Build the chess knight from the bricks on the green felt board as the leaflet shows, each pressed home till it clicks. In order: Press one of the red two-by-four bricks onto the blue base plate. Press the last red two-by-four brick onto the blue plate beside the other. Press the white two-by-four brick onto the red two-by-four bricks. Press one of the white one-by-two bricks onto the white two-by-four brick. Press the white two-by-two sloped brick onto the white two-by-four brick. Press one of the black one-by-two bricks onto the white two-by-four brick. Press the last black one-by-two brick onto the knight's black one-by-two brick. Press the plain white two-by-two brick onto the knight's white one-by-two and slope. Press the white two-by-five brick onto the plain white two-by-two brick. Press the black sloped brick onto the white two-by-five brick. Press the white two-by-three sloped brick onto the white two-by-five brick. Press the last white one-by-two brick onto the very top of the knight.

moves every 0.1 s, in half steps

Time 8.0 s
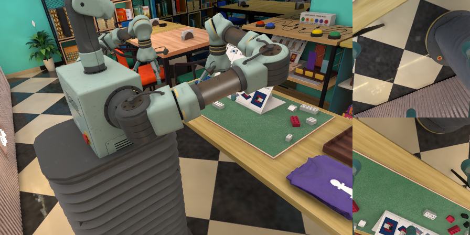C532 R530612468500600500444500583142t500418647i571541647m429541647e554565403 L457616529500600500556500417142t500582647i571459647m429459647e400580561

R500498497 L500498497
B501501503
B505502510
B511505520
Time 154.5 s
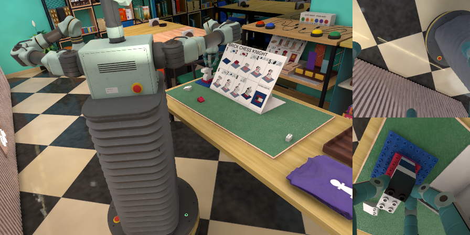C532 R543647632499600501562502422018t500461646i505502646m495502646e560581562 L361616582500600500600500499142t500582647i571459647m429459647e302580553

R500518497
R500522497
hold
hold
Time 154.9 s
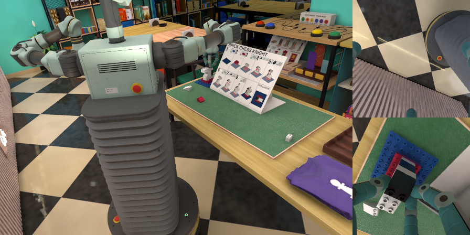C532 R543647632499600502562502421017t500461646i505502646m495502646e560582562 L361616581500600500600500499142t500582647i571459647m429459647e302580553

R501500499500500500500
hold
hold
R500500497499500499500
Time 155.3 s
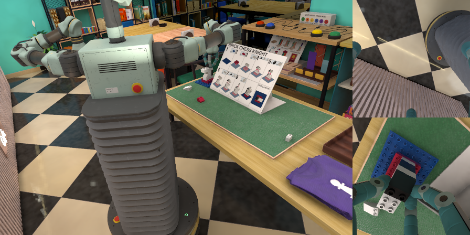C532 R543647632498600502562502422018t500461646i505502646m495502646e560582562 L361616582500600500600500499142t500582647i571459647m429459647e302580553

hold
hold
R498500496497498500500t500517496i479488485m521489485
Rt500503500i496498498m504498498
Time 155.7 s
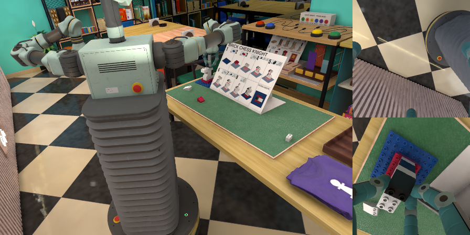C532 R543647632499600501562502422018t500460646i505502647m495502646e560581562 L361616582500600500600500499142t500582647i571459647m429459647e302580553

R498498496t500499500i501500500m499500500
R498496496t500498500i502501500m498501500
R497488497500500500500t500497499i502501499m497501499
R497476497t500495499i507504499m493504499
R488458495500502500500t500485500i521512500m479512500
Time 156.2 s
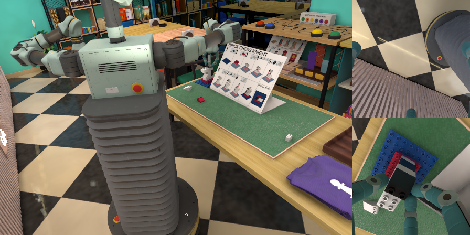C532 R543646631499600501563501422027t500455646i509504646m491504646e560581562 L362616582500600500600500499142t500582647i571459647m429459647e302580553

R477448490500506500500t500480501i531518501m469519501
R451454480500518500500t500487501i526516500m474516500
R426472471500534500500t500497500
R407496465499554499500t500504500
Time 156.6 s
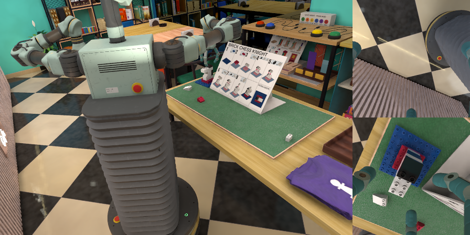C532 R539640630499600501559501419082t500438647i536521647m463521647e560578562 L362616582500600500600500499142t500582647i571459647m429459647e302580553

R397516462499570499500t500506500
R396530460499580499500t500506500
R400536459500584500500t500506500
R406540456499588501500t500506500
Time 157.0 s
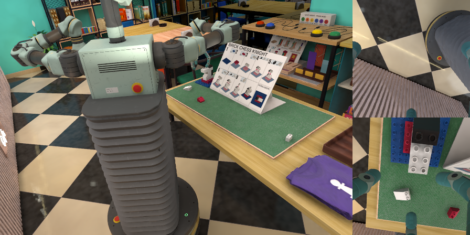C532 R521643624500600500521500402083t500446647i540523646m460523646e559581564 L361616582500600500600500499142t500582647i571459647m429459647e302580553

R411542452499588501500t500507500
R416546444499588501500
R420550436499584501500
R431556436499574501500
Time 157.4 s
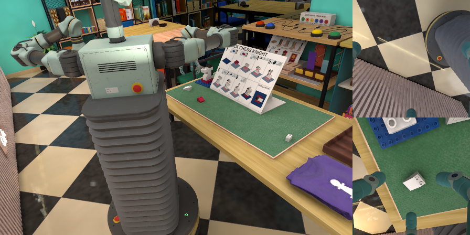C532 R508651616500600500475500403078t500452647i540523646m460523646e557588565 L361616582500600500600500499142t500582647i571459647m429459647e302580553

R443556441499560501500t500501500
R462550455499542501500
R477540472499526501500
R489524485
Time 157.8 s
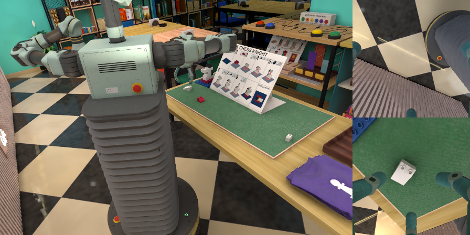C532 R501658609499600500451499413078t500453647i540523646m460523646e557595565 L361616582500600500600500499142t500582647i571459647m429459647e302580553

R495512493
R498502496500502500500
R500500497
hold
hold
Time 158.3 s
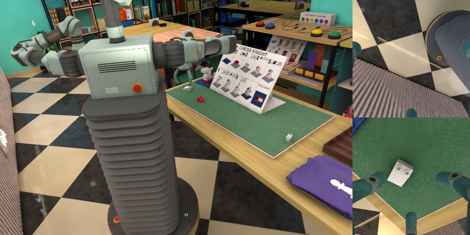C532 R500661608499600499447499415078t500453647i540523646m460523646e556597565 L361616582500600500600500499142t500582647i571459647m429459647e302580553

hold
hold
R501498499
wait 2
R501498499t500496500i490494501m510494501
Ri494496503m506496503
Rt500497500i493496503m507496503
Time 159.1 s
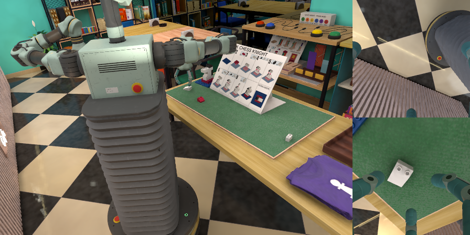C532 R500661608499600499447499415071t500450647i535520649m465520648e556597565 L361616582500600500600500499142t500582647i571459647m429459647e302580553

Ri492495502m508496502
Ri490494500m510494500
Ri489493499m511494499
Ri488493498m511493498
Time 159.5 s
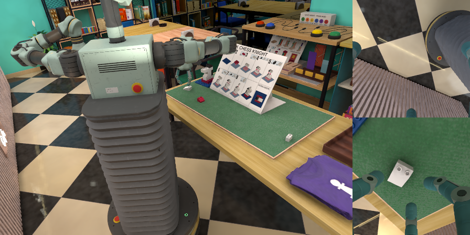C532 R500661608499600499447499415054t500449647i524513649m476514649e556597565 L361616582500600500600500499142t500582647i571459647m429459647e302580553

Ri488494498m511494498
Ri490495498m510494498
hold
Ri497498499
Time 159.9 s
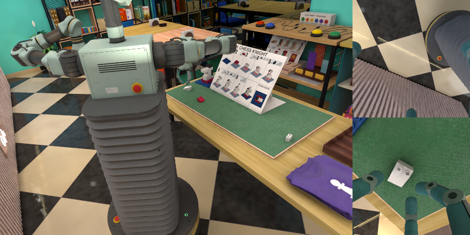C532 R500661608499600499447499415038t500449647i512507647m487507647e556597565 L361616582500600500600500499142t500582647i571459647m429459647e302580553

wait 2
R501510499501500499500
R501524499
R501540499
R500550500501500499500
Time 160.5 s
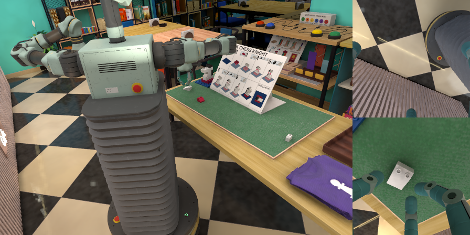C532 R500664608500600500447499415037t500449647i512507647m488507647e556598565 L361616582500600500600500499142t500582647i571459647m429459647e302580553

R499550499
R500544497
R500528497
hold
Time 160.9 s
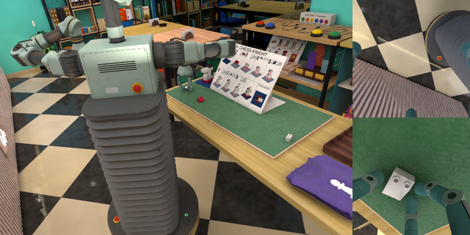C532 R500672608500600500447500415037t500449647i512507647m488507647e555602565 L361616582500600500600500499142t500582647i571459647m429459647e302580553

hold
hold
hold
Rt500504500i496498500m504498500
Rt500505500i495497500
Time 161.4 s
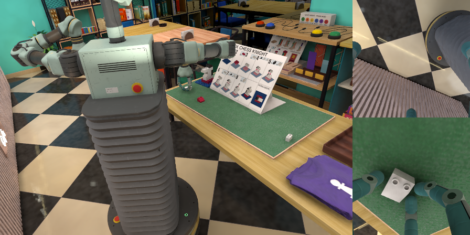C532 R500672608500600500447500415035t500450647i511507647m489506647e555603565 L361616582500600500600500499142t500582647i571459647m429459647e302580553

Rt500505500m504497500
Rt500505500i495497500m505497500
Rt500505500i495497500m505497500
Rt500505500
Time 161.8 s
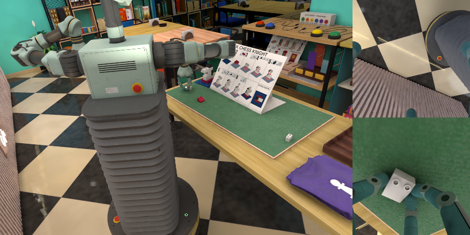C532 R500672608500600500447500415023t500457647i507503648m493503648e555603565 L361616582500600500600500499142t500582647i571459647m429459647e302580553

Rt500501500
Rt500510498i486492491m514493491
Rt500521494i475486479m525486480
Rt500529490i467482469m532482470
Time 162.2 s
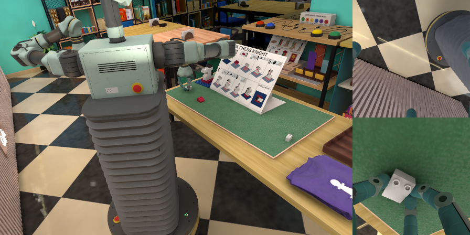C532 R500672608500600500447500415019t500459646i505502647m494502647e555603565 L361616582500600500600500499142t500582647i571459647m429459647e302580553

R501496499i468483470
R501486499m532483471
R503472500
R510448504500492500500
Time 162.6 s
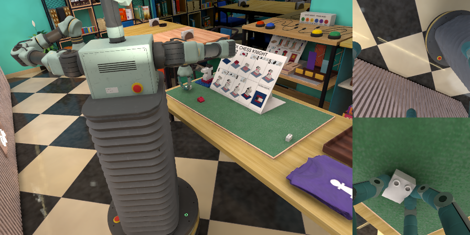C532 R500671608500600500447500415018t500460646i504502647m495502646e555602565 L361616582500600500600500499142t500582647i571459647m429459647e302580553

R523426510500482500500
R542412519500460500500
R555408525500438500500
R564416531500422500500
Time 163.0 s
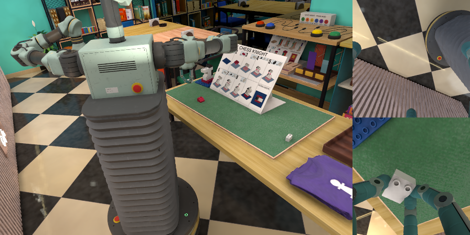C532 R505659611500600500462500407018t500460646i504502647m495502646e558594564 L361616582500600500600500499142t500582647i571459647m429459647e302580553

R567424530500412500500
R568434532500408500500
R568440532500406500500
R571444534500406500500
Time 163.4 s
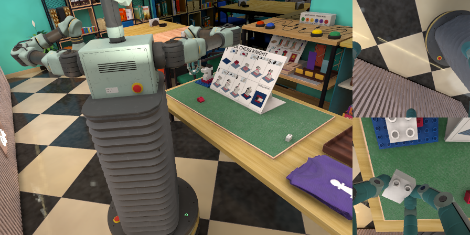C532 R516648616500600500509500400018t500460646i504502647m495502646e561585562 L361616582500600500600500499142t500582647i571459647m429459647e302580553

R576446536500408500500
R583448539500416500500
R584456541500428500500
R576480536501450499500
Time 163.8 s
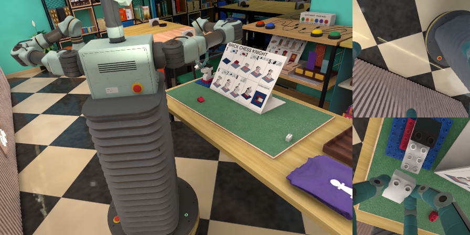C532 R528641622500600500552500415018t500460646i504502647m495502646e562579560 L361616582500600500600500499142t500582647i571459647m429459647e302580553

R561504528
R541522518
R522528509
R509522502
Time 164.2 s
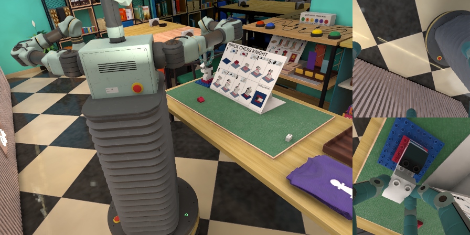C532 R536643626500600500562500422018t500460646i504502647m495502646e562579560 L362616582500600500600500499142t500582647i571459647m429459647e302580553

hold
hold
hold
hold
R500500500
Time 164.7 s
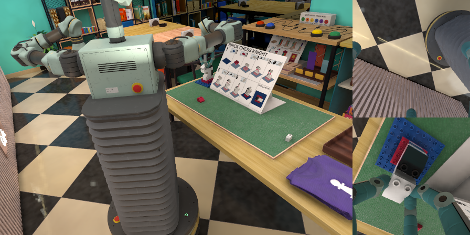C532 R536644626500600500562500422018t500460646i504502647m495502646e562580560 L362616582500600500600500499142t500582647i571459647m429459647e302580553

R500502500501498501500
R501502501503498500500
R503502500
R503500500
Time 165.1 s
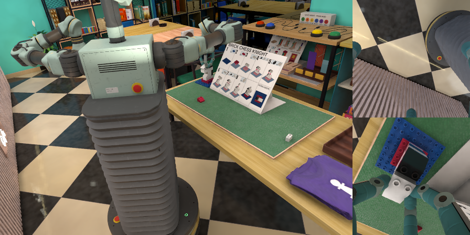C532 R537645627500600501563501422018t500460646i504502647m495502646e562580560 L362616582500600500600500499142t500582647i571459647m429459647e302580553

hold
hold
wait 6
R500498497501498499500
hold
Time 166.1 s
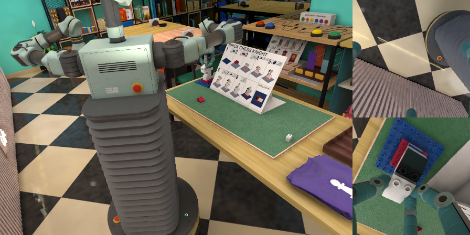C532 R537645627501600501563501422018t500460646i504502647m495502646e562580560 L362616582500600500600500499142t500582647i571459647m429459647e302580553

R500502497
R500504497
R500508497
R500508497
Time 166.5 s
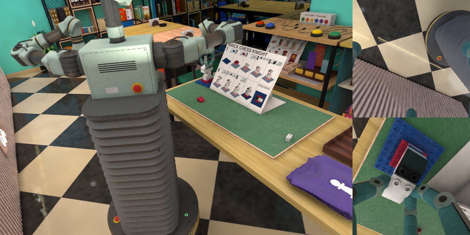C532 R537646627501600502564501423018t500460646i504502647m495502646e562581560 L362616582500600500600500499142t500582647i571459647m429459647e302580553

R500512497
R500514497
R500518497
R500520497
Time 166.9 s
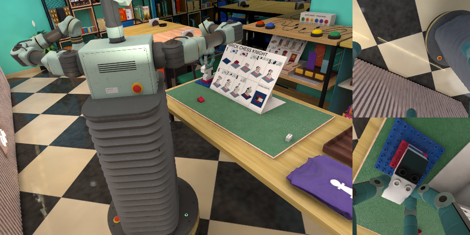C532 R537647627501600503564502423018t500461646i504502647m495502646e562581560 L361616582500600500600500499142t500582647i571459647m429459647e302580553

R500522497
R500522497i468482471
R500526497
R500530497
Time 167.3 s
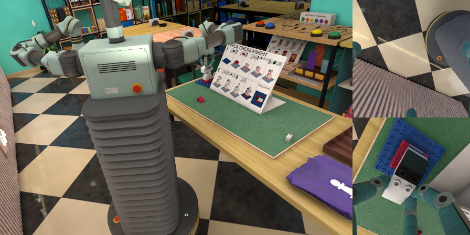C532 R537647627501600503564502423017t500461646i504502646m495502646e562582560 L361616581500600500600500499142t500582647i571459647m429459647e302580553

hold
R500530497
R501500501500500500500
R501500499497500500500
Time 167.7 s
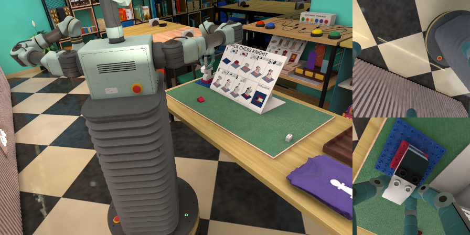C532 R537647627501600504563502423017t500461645i504502646m495502646e562582560 L361616581500600500600500499142t500582647i571459647m429459647e302580553

hold
hold
hold
hold
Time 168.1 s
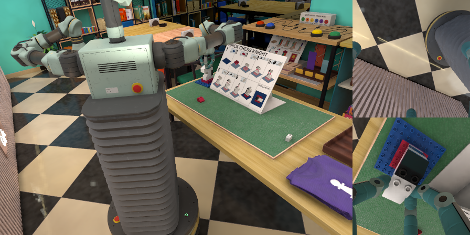C532 R537647627500600503563502423017t500461646i504502647m495502646e562581560 L361616582500600500600500499142t500582647i571459647m429459647e302580553

R500502494499500499500t500521494i475486479m525486480
Rt500507499i491495495m509495495
R498500496t500499500i500501500m500501500
R498498496t500499500i501501500m498501500
R498488496t500498500i502501500m498501500
R498472496t500497499i503502499m497502499
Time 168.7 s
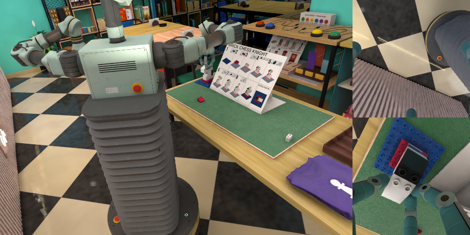C532 R537647627501600502563501423023t500458646i506503647m493503647e562581560 L362616582500600500600500499142t500582647i571459647m429459647e302580553

R492446488t500488500i516510499m484510499
R484426475t500480501i528517500m471518500
R469424448t500484501i530517500m471517500
R456434420500502500500t500494500
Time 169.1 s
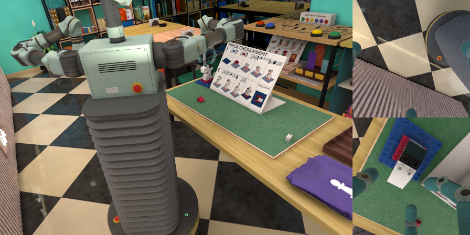C532 R535638624501600502564501423073t500439647i530518647m468518647e563577558 L362616582500600500600500499142t500582647i571459647m429459647e302580553

R458456388500512500500t500502500
R473476366500522500500t500505500
R503496347500538500500t500506500m499501500
R531510340497552500500t500506500
